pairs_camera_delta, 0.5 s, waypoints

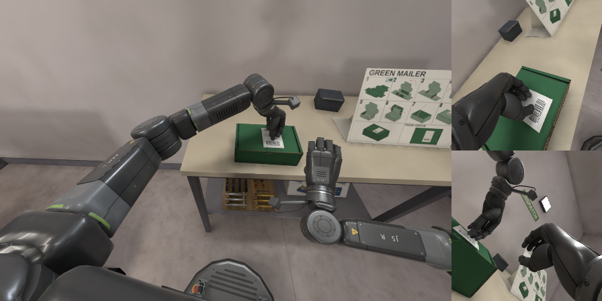R 267 0 479, 42 -39 82, -9 -92 -38, 18, tips 15 30 125, 21 63 125, 4 63 125, -13 64 121, -28 66 109. L 191 -58 607, 10 81 58, -68 48 -56, 15, tips 15 -32 124, 21 -62 125, 4 -63 126, -13 -66 123, -28 -64 109. Base. Head 13 45. Camera 1384, -1 -68 -73

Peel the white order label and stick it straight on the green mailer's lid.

R: position x=+26 y=+2 z=-16 rotation rx=+0.1 ry=+0.1 rz=+0.0 grip=+1 thumb thumb_x=+0 thumb_y=+0 thumb_z=+0 index index_x=+0 index_y=+0 index_z=+0 middle middle_x=+0 middle_y=+0 middle_z=+0 ring ring_x=+0 ring_y=-1 ring_z=+0 | L: position x=-1 y=+12 z=-2 rotation rx=-1.0 ry=+0.0 rz=+0.1 grip=+1 thumb thumb_x=+0 thumb_y=+0 thumb_z=+0 index index_x=+0 index_y=+0 index_z=+0 middle middle_x=+0 middle_y=+0 middle_z=+0 ring ring_x=+1 ring_y=+3 ring_z=+0 little little_x=+0 little_y=+0 little_z=+0 | base forward=+0 left=+0 turn_left=+0.0
